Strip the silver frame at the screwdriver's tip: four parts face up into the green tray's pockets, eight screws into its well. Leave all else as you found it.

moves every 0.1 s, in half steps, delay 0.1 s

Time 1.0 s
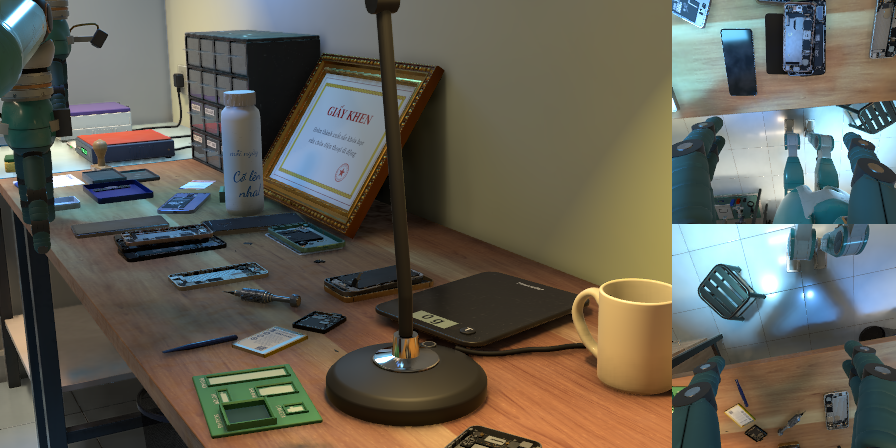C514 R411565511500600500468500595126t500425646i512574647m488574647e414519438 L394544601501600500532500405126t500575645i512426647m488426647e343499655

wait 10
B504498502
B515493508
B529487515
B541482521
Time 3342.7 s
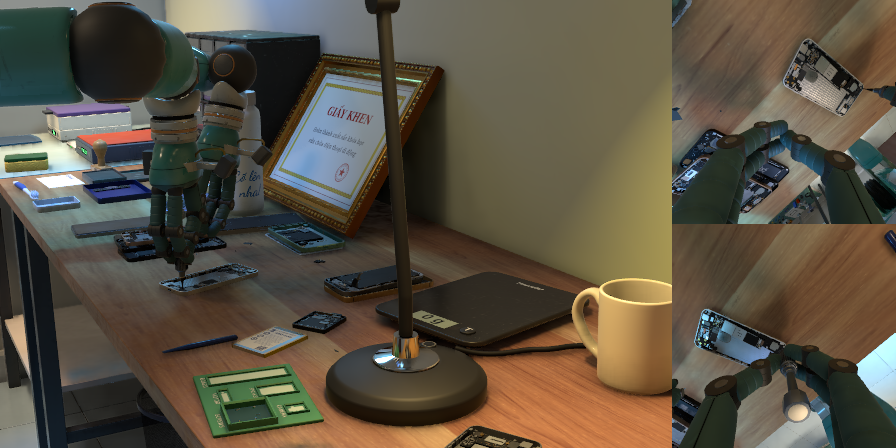C514 R446583542500600500468500405003t500490645i512508646m488512645e448514468 L450583581481595477467471410000t500504645i512496646m488495646e388525609

R500492500t500513494i500496499m500484493
R500490500i500495498
R500488500500506500500
R500492498500542500500
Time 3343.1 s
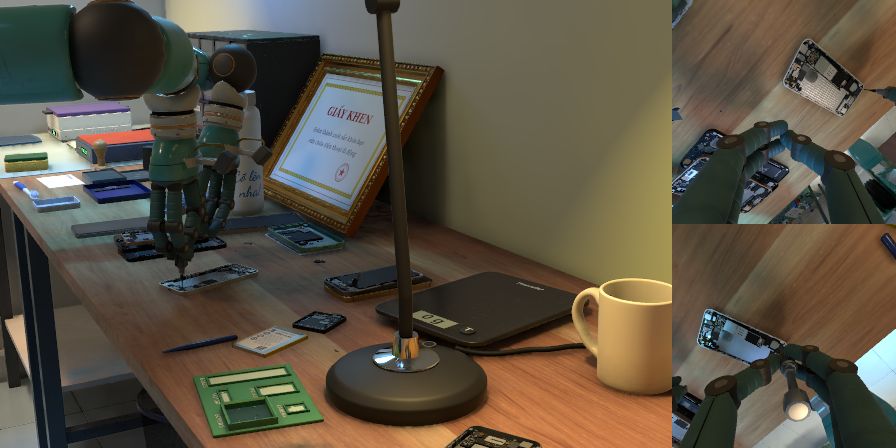C514 R446582542500600500468500405004t500489645i512508646m488512646e448513468 L450583581481595477467471410000t500504645i512496646m488495646e388524609

R497498496500580500500e499494496
R497500496500598500500
R498500498500602500500t500516492i500493497m500482492
R498502498500604500500t500518490i500491496m500481490
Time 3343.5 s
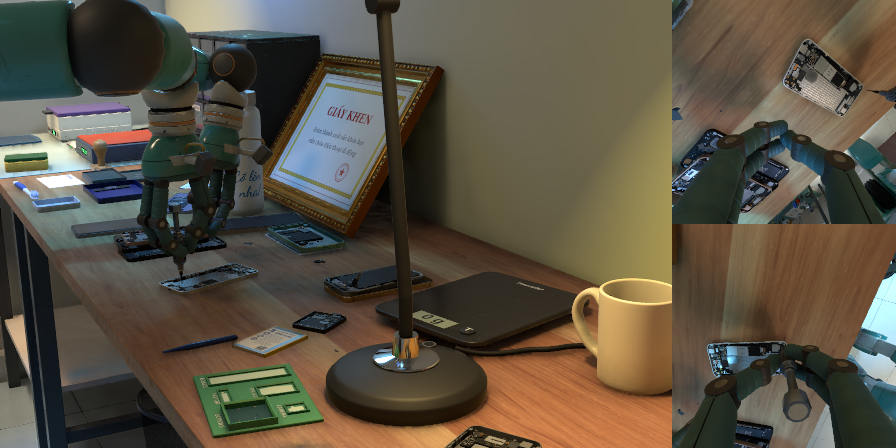C514 R446581542500600500416500445004t500489645i512508646m488512646e448512468 L450583581481595477467471410000t500504645i512496646m488495646e388524609

R496500499500604500500t500520489i500490495m500479489e500496500
R496498499500604500500
R496498499500604500500m500479490
R496502501500604500500i500490496e500498500
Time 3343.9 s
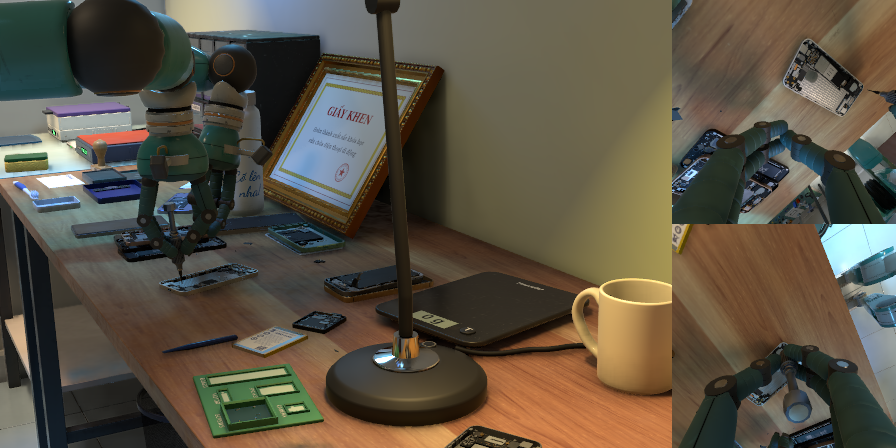C514 R445581541500600500402500519003t500490645i512508646m488512645e448512468 L450583581481595477467471410000t500504645i512496646m488495646e388524609

R496502503500602500500
R496500503500602500500
R498498502500604500500
R498500502500604500500e500496500
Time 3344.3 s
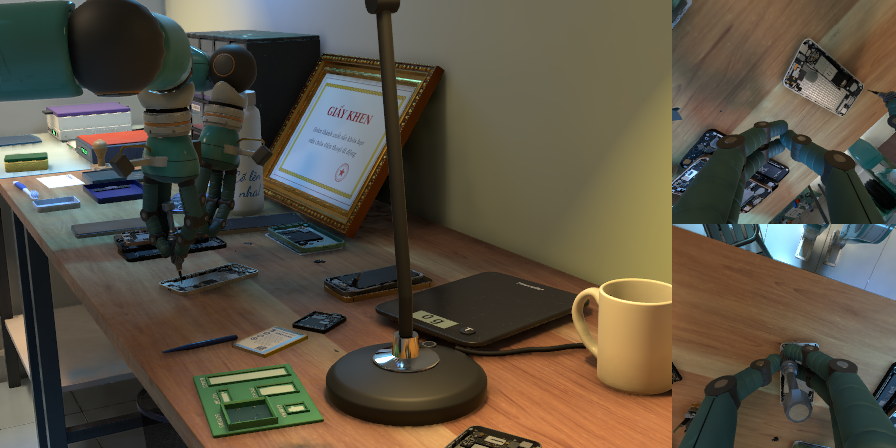C514 R444581542500600499442500581003t500490645i512508646m488512645e448512468 L450583581481595477467471410000t500504645i512496646m488495646e388524609

R499500504502604500500
R499500504502604500500
R499500504500596500500
R500500502500560500500
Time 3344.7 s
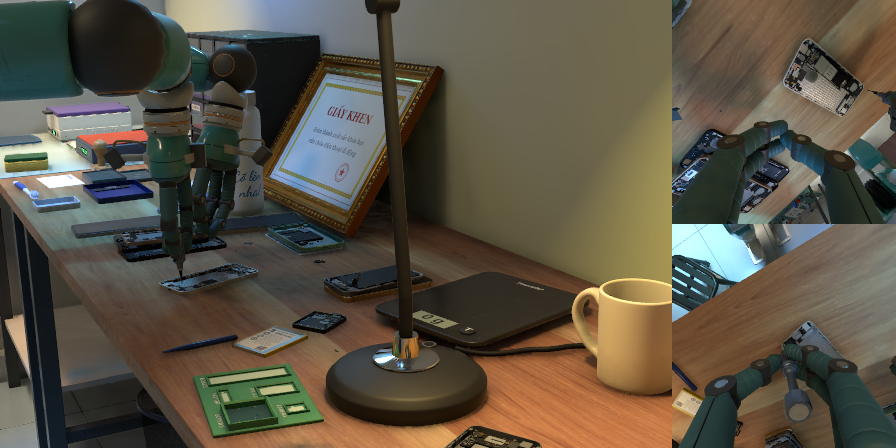C514 R444581543500600500512500599003t500490645i512508646m488512645e448512469 L450583581481595477467471410000t500504645i512496646m488495646e388524609

R500500500500522500500e500494500
R500500500500504500500t500517491i500492497m500481491
Rt500513494i500495498m500484493
R500498500
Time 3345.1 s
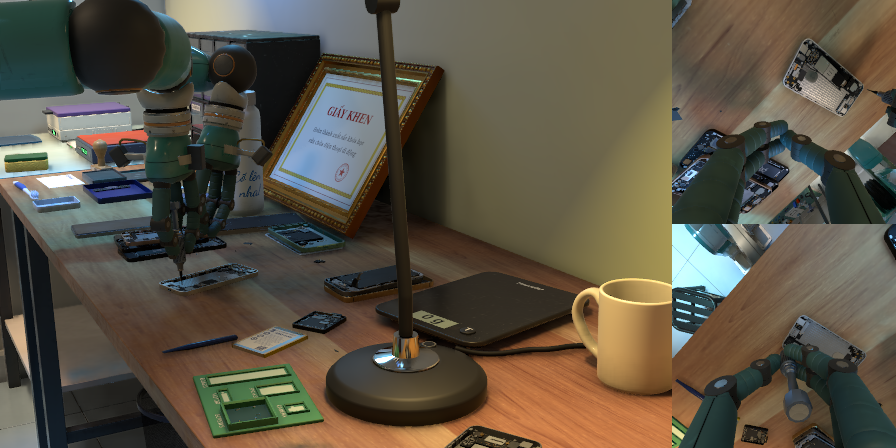C514 R444581543500600500523500597004t500490645i512508646m488512645e448512469 L450583581481595477467471410000t500504645i512496646m488495646e388524609

R502498498505500503500
R503500493509500505500
R503500491513500506500
R503500493513500506500
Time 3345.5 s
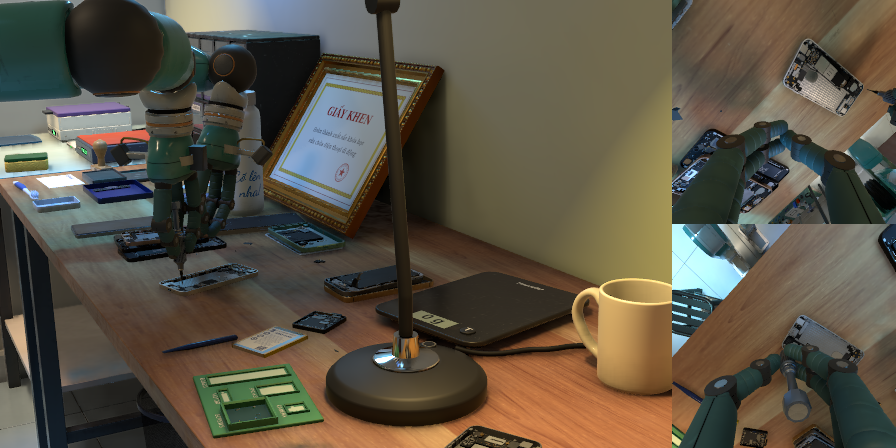C514 R444581542497600505523495597004t500489645i512508646m488512645e448512465 L450583581481595477467471410000t500504645i512496646m488495646e388524609

hold
hold
R500500500
hold
hold
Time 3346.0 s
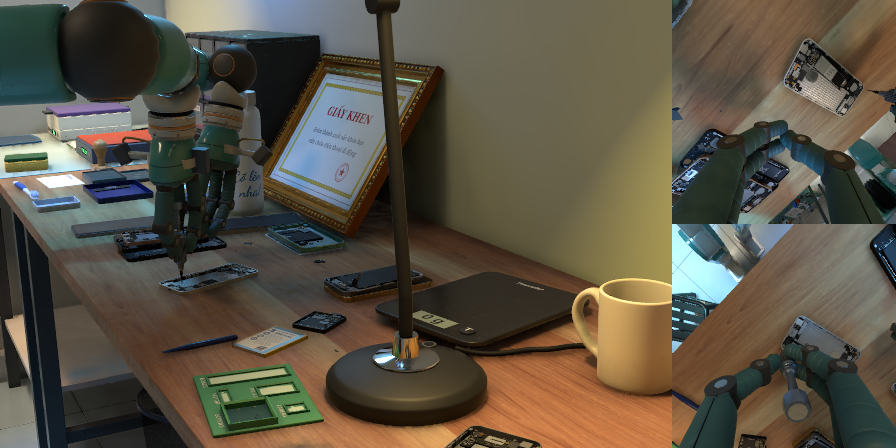C514 R445581542495600509523493597004t500489645i512508646m488512645e447513462 L450583581481595477467471410000t500504645i512496646m488495646e388524609

R502506500
R502510500
R500512500
R500510502
R500506502
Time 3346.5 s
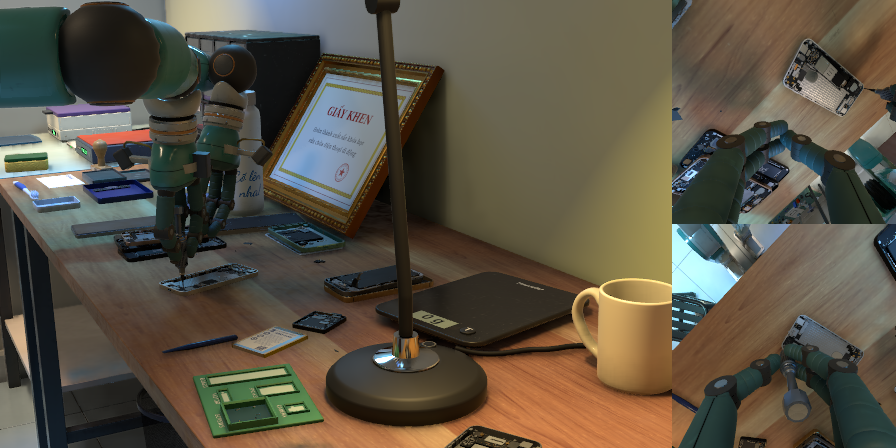C514 R445583542495600509523493597004t500489645i512508646m488512645e447514463 L450583581481595477467471410000t500504645i512496646m488495646e388524609

R500504500
hold
R500506500t500515493
Rt500517491i500492496m500481491
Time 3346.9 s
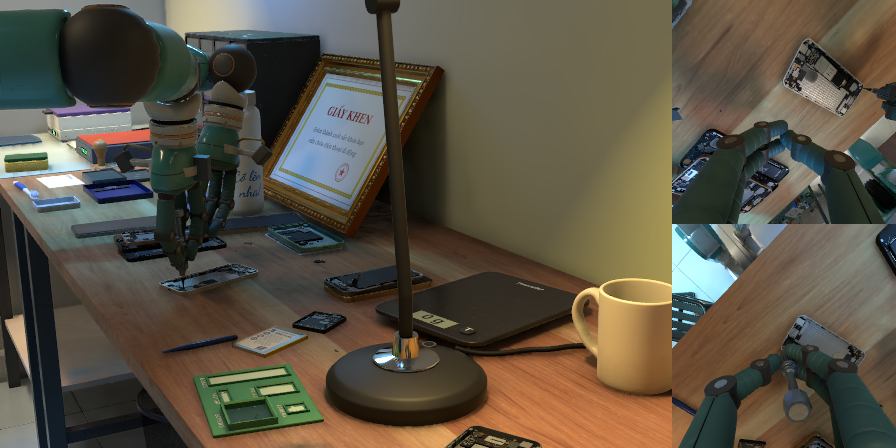C514 R445583542496600509523492597004t500489645i512508646m488512645e447514463 L450583581481595477467471410000t500504645i512496646m488495646e388524609

Rt500519490i500491496m500480490
Rt500520489i500490496m500479490
R498504498
hold
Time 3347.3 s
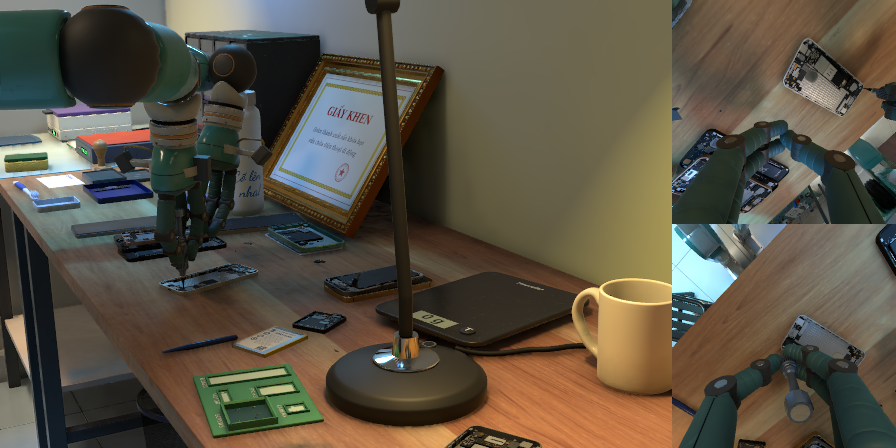C514 R445583542496600509523492597003t500490644i512508646m488512645e447514463 L450583581481595477467471410000t500504645i512496646m488495646e388524609

hold
hold
hold
R500500500
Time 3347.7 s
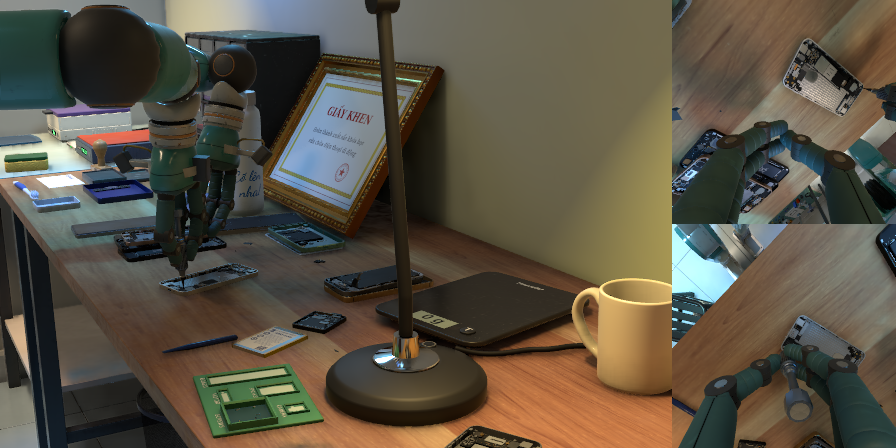C514 R445583542496600509523492597003t500490644i512508646m488512645e447514463 L450583581481595477467471410000t500504645i512496646m488495646e388524609

R500496500
R500494500
R500496500t500514493i500494497m500483492
R500500500t500513494i500495498m500484493
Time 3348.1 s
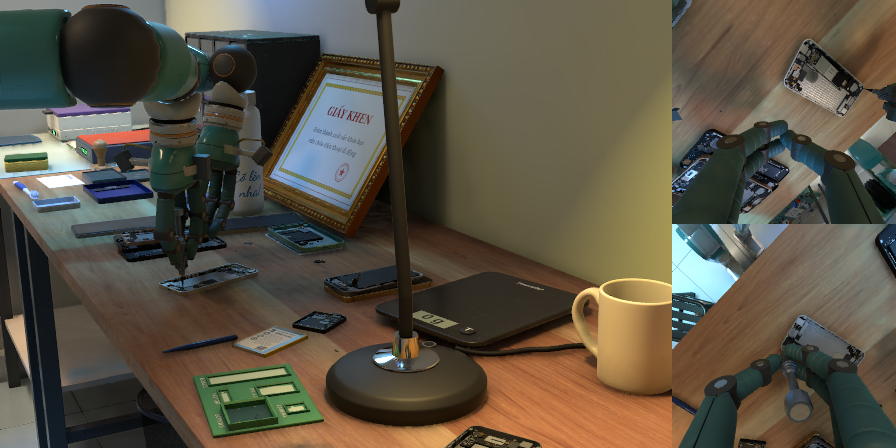C514 R445583542496600509523493597003t500490644i512508646m488512645e447514463 L450583581481595477467471410000t500504645i512496646m488495646e388524609

R500504500
R500504500
R498504500
R498504500
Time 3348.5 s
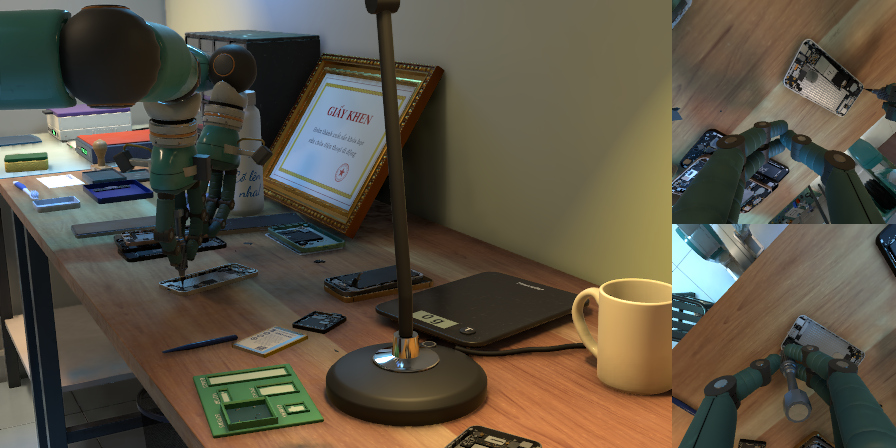C514 R445583542496600509523493597004t500489645i512508646m488512645e447514463 L450583581481595477467471410000t500504645i512496646m488495646e388524609

R500504500
Rt500516492i500493497m500482492
Rt500518491i500492497m500481491
Rt500520489i500490496m500479490
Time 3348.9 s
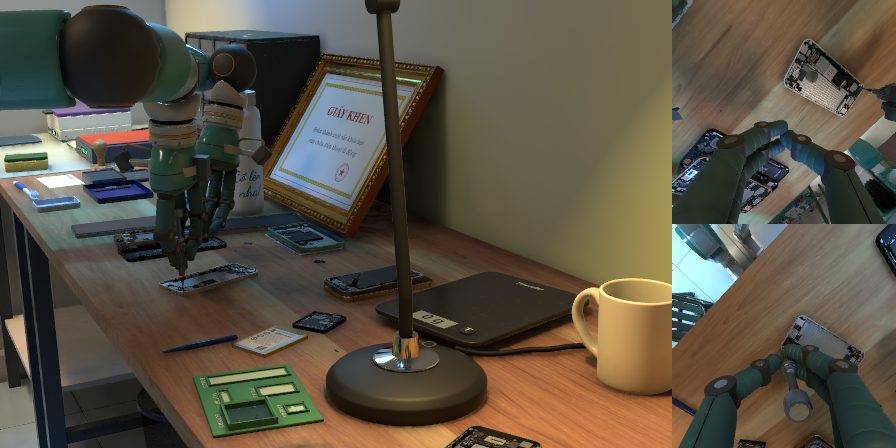C514 R445583542496600509523492597004t500489645i512508646m488512645e447514463 L450583581481595477467471410000t500504645i512496646m488495646e388524609

hold
hold
R500500500
R500496500
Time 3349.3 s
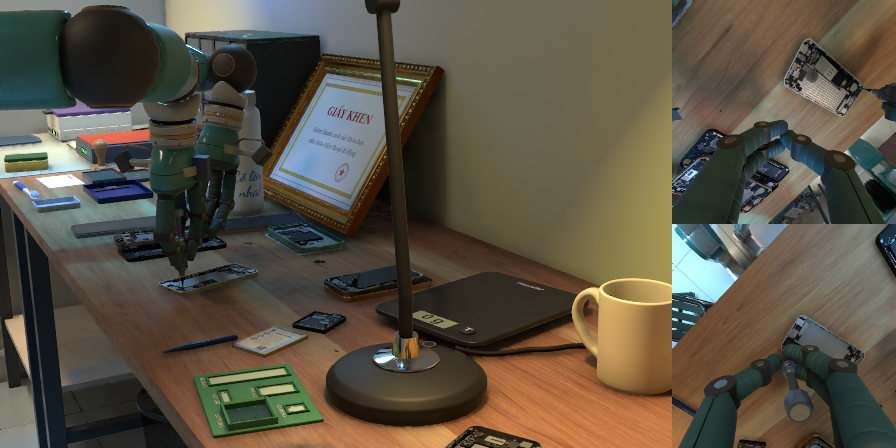C514 R445583542496600509523492597003t500490644i512508646m488512645e447514463 L450583581481595477467471410000t500504645i512496646m488495646e388524609

R498496500t500517492i500492497m500481491
Rt500513494i500495498m500484493
R500500498
R500502498
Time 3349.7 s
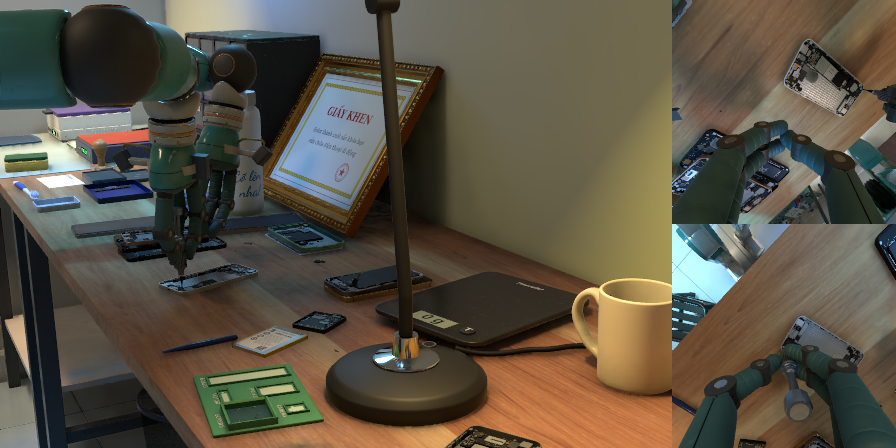C514 R444583542496600509523493597004t500489645i512508646m488512645e447514463 L450583581481595477467471410000t500504645i512496646m488495646e388524609

R500504500
R500504500
R500504500
R500506500
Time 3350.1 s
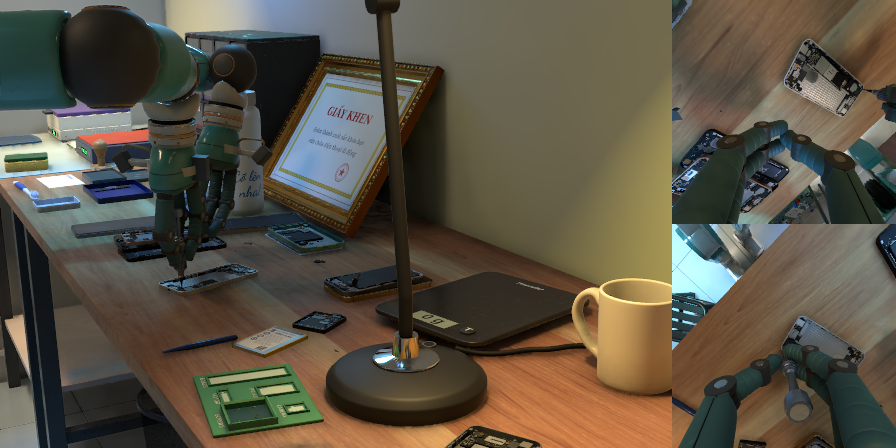C514 R444583542496600509523492597004t500489645i512508646m488512645e447514463 L450583581481595477467471410000t500504645i512496646m488495646e388524609

Rt500516492i500493497m500482492
Rt500518491i500492496m500481491
Rt500520490i500490496m500479490
hold
